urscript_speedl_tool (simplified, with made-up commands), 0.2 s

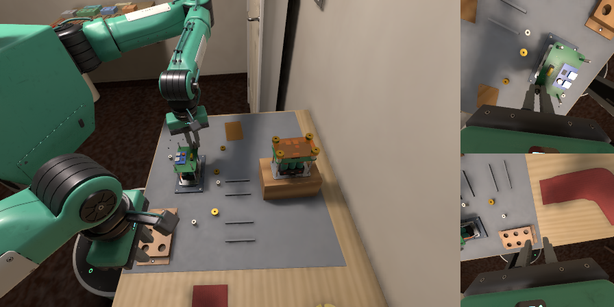R -191 419 138, 1 100 0, 1 0 -100, 24. L -147 493 481, 0 100 0, -96 0 -26, 11. Base. Camera 592, -5 75 66, 100 7 0

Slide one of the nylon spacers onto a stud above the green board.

right: speedl(in_tool([0.000, 0.000, 0.000, 0.00, 0.00, 0.00]), a=5)
right: rq_move(199)
left: speedl(in_tool([0.000, 0.000, 0.000, 0.00, 0.00, 0.00]), a=5)
left: rq_move(255)
set_base([0.000, 0.000, 0.00])
